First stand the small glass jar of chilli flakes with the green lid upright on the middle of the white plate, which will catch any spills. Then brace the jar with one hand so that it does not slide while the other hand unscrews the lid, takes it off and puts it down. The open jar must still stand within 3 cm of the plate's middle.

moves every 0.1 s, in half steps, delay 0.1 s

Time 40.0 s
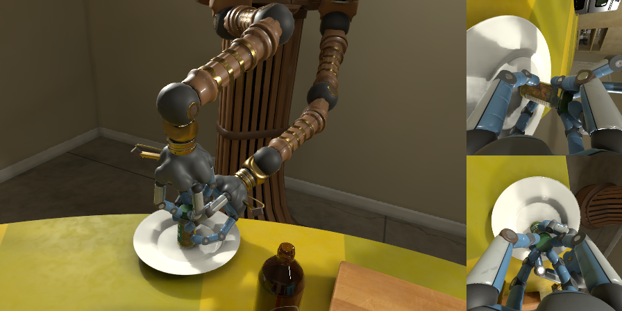C527 R483626423505598520583485553029t500474678i524509677m497522675r478498676e531527495 L483642423429540442521434428048t500531675i531505675m494463677r463500678e588589549

Lt497470482m521544470
Rm505471482r529506481 Lt497470482i462485477r551510464
Lt497470481
R501510503t500518490i476495485m504477487r523504487 Lt497471483i465484480m522541473r547510468
R501504503499498502500t500506497i491497496m502492496r508502496 Lt497477488i472483486m524535479r541512475
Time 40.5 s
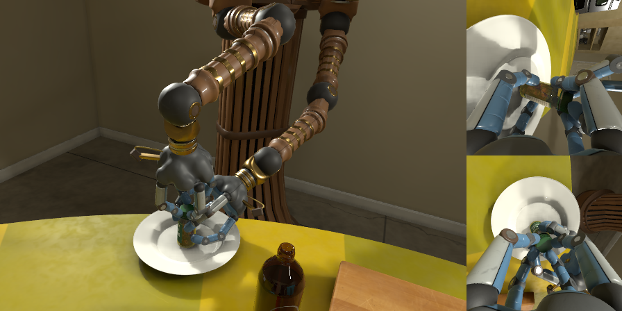C527 R483626423504598520580485558028t500474678i523510676m495522675r477494676e531526495 L483642423428540443521434427048t500531676i531505675m495463677r463500678e588589549

R501498503500500500500t500499500i501500500m500501500r499500500 Lt497482491i479481491m522527485r534513481
R501494503500502500500t500499500i502499500 Lt498485493i483482493m520523488r530513484
R502490505499506502500t500498500i503499500m501502500r499501500 Lt498486494i485484494m518520490r527512486
R502486505497516501500t500498500i503500500m501503500r498501500 Lt498487494i487484494m517517491r524511488
R500484504497526501500t500499499m500502500 Lt498488495i488485496m516515493r522510490
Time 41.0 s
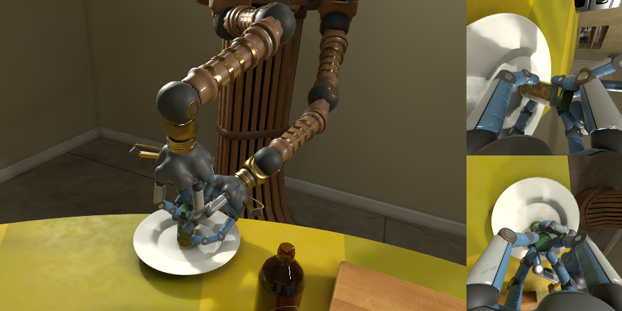C527 R482625423505598520582485555032t500472678i524510676m494523675r475493677e532526495 L482641423428540444520434427050t500533677i532505676m496463677r463501678e589590549

R499486504499532502500m500501500e488496498 Lt498488495i489486496m515514494r521509491
R499488502499534502500i503498501m501501501r498501500 Lt498489495m515513494r520508491
R499490504498534499500t500499501i504494502m503504502r497503501 Lt498489495i489486496m514512494
R500494504498534499500t500498501i505492502m504505503r496504502 Lt498489495i490486496m514512495r519508492
R499498504500534500500i504493501m504505502r496504502 Lt498489495m514511495
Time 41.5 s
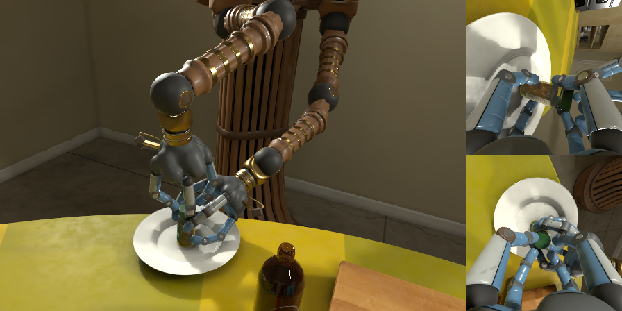C527 R482622423510598516596486526037t500470678i528507678m496527676r472496677e532523496 L482642423428540444519434427052t500534678i533505677m496463677r463501678e589590549

R499504504500534500500i503496501m503503502 Lt498489495r518508492
R499508504500534500500i501498501m502502501r498502501e489508496 Lt499489495
R501512503500532500500i501499501e489508496 Lt499489495
R499514502500524500500i500499500m500501500 Lt499489495i491487497
R501518503500516500500 Lt499490495
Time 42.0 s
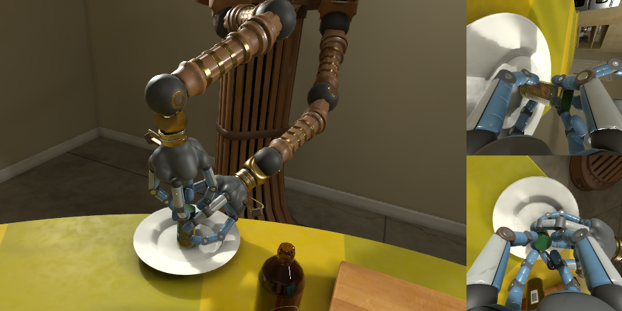C527 R482624423514598512599486495043t500469678i531501679m500531679r469500679e532523496 L482642423428540444519434427052t500534678i533505676m496463677r463501678e589590549

R501518503500508500500i501499500 Lt499489495
R503516503 Lt499489495
R503514503i502499501m497501501 Lt499489495m513510496
Rm496502501 Lt499489495
Ri503499501m495502501 Lt499488495
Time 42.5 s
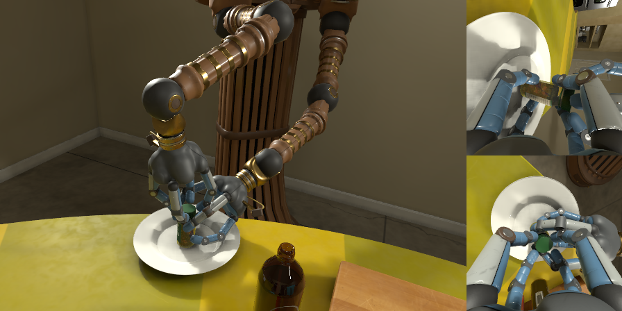C527 R482626423516598513598485490043t500469678i530501678m503531678r469500679e530524495 L482642424427539444520434428052t500535678i533506676m496464677r463501678e589591549

R501512503i503498501m494502501 Lt499488495
Rt500502500i500498501m496499501r503500500 Lt499485493i488484495m515512494r521507490
Rt500504501i497499501m497496501r505500500 Lt499479490i479484491m515521490r530507485
R499510504t500504500m497495500r505500500 Lt498478489i478483490m515522489r531507484
Rt500505500i496499500m497495500r505500500 Lt498478489
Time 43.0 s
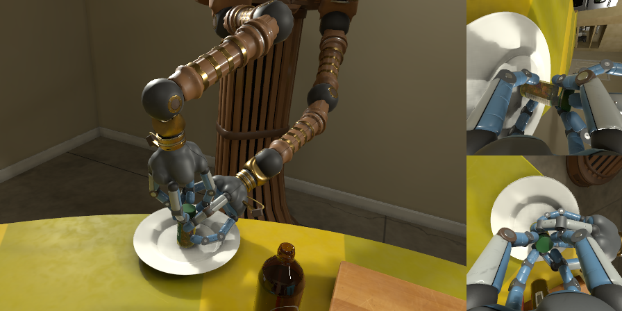C527 R482626423516598513598485490038t500471679i529502679m503528679r471500679e530525495 L482642424427539444520434428051t500534678i532506676m496464677r464501678e589591549

Rt500501500i501498500m497499500r505500500 Lt498479489m516523489r531508484
R501508503r503500500 Lt498479489i478483490
R501508503497500501500t500508496i488498495m498486494r512500494 Lt498479489i478482490r531509484
Rt500517491i476498488m498475487r522500487 Lt498479489m517523488
Rt500523487i467499481m497467480r531500480 Lt498479489
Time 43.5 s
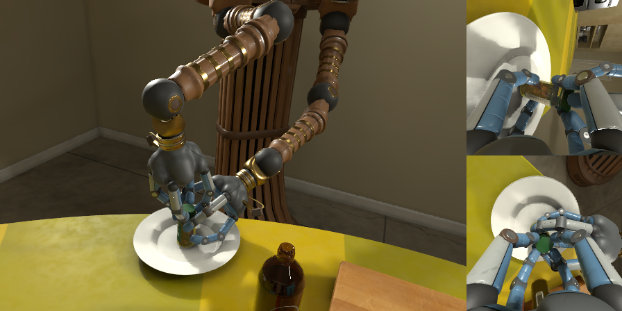C527 R482626423516598512598485489034t500473679i528502679m503527679r475500679e530525495 L482642423427540444520434428051t500534678i532506676m496464677r464501678e589590549

Lt498479489i479481490
Ri470499482 Lt498479489m518523488r531510484
R499508502497498501500t500521488 Lt498479488
R499508502497486501500i471498483m498470481r529500482 Lt498479488i478480489
R500508500497472503500 Lt498479489
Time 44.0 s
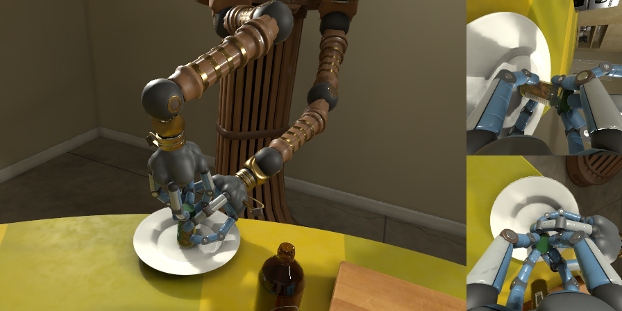C527 R482626424516598513598485491032t500474678i523503676m503526679r476500678e530525495 L482641424427540444520434428050t500533677i533506676m497464677r464501677e588590549

R499508497497466503500 Lt498480490r530511484
R499508497497464501500m499469481r530502481e491512497 Lt498480490m519524488
R496508499496464500500i474494484m501470481r530504481e494508498 Lt498480489m519524487r531511483
R496508499495464502500i474492485m503470482r530506481e502506501 Lt498480489m520524487
R498508499497462503500i474490484m505470482r530507481 Lt498480489
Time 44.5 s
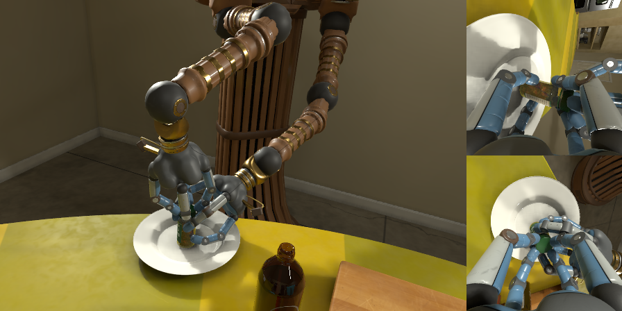C527 R482626423512598517597484520031t500474678i523507676m497525678r476495678e529526495 L482641423428541443520434427050t500533677i533505676m496463677r464501678e588589549

R499508497497462501500i474488484m508470482r530509481 Lt498480489r531511483
R499508497497462501500i475486484m510471482r530511481 Lt498480490i479481491r531511483
R498508499497462503500i474483484m511471482r530513481 Lt497480490
R497506501497474503500i473481483m512471483r528515482 Lt497480490
Ri472478482m513472484r526518483 Lt497480490
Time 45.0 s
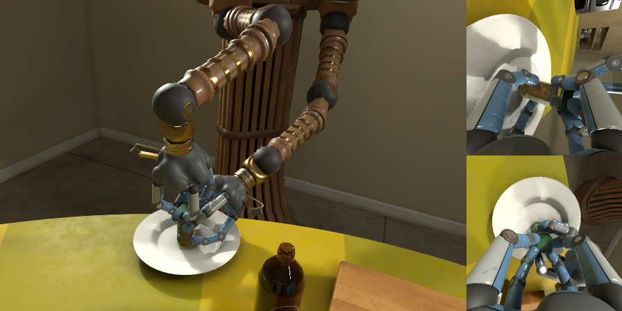C527 R482626422507598520586485548029t500475678i523512677m495523676r479492677e529527495 L482642423429541443520434428050t500533677i532504675m495463677r463502678e588589549

Ri472476481m514473484r525520483 Lt497481490m521525486
Rt499521488i472475481m515473484r525521483 Lt497481490r532512482
Rt499516492i476482486m507478489r521513488 Lt498482491i481482492m520523487r530512483
R499502502497496501500t500505497i492496496m504493497r507504497 Lt498485493i484484494m518520490r527510486
R501498503500500500500t500499500i501500500m499500500r500499500 Lt498487494i486485495m517518491r525509488
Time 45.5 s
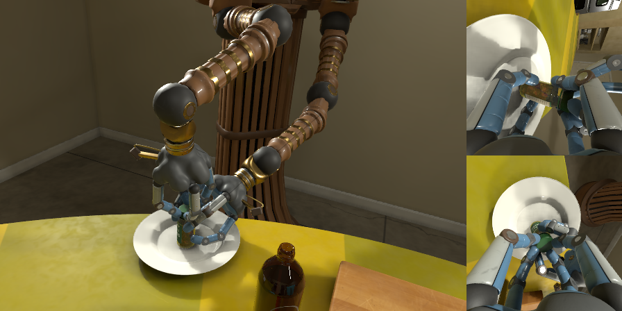C527 R482626422507598520586484548029t500475678i524511677m496523676r479492677e529527495 L482642423429541443520434428050t500533677i532504675m495463678r463502678e588589549

R500492504500500500500t500499500m500501500r499500500 Lt498488494i488486496m517516492r523508489
R502488505497502501500t500498500i503500500m500502500r498502500 Lt498488495m516514493r521508490
R504484508497516503500i503500500m501503500r498502499 Lt498489495i489486497m515513494
R502480507499528504500t500498499i503500500m501502500e501490503 Lt498489495i490486497m515512494r520507491
R499482508499532504500e499490502 Lt498489495i490487497m514512495r519507492
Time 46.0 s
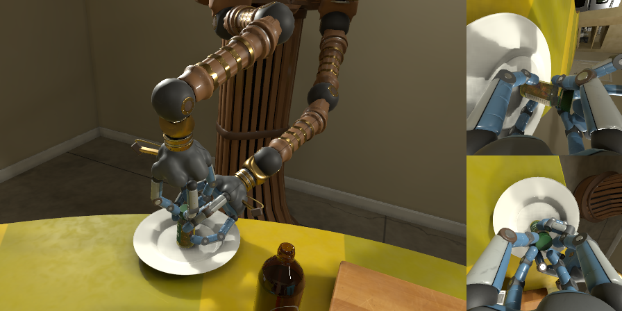C527 R482624423508598518591485539035t500471678i526512677m495526677r475492677e531526495 L482642423428541444519434427051t500534678i533505676m496463677r464502678e589590549

R499488508497534503500t500499500i502497501m501501501r497502501e504496501 Lt499489495m514511495
R502492507497534503500i502493502m503503502r495505502e506500502 Lt499489495r518507492
R504492508499534504500t500499501i503491502r495506502e504498501 Lt499489495
R501494509499534502500i502493501m503503501r496505501 Lt499489495
R499498508499534502500i502495501r498503501 Lt499489495i490487497
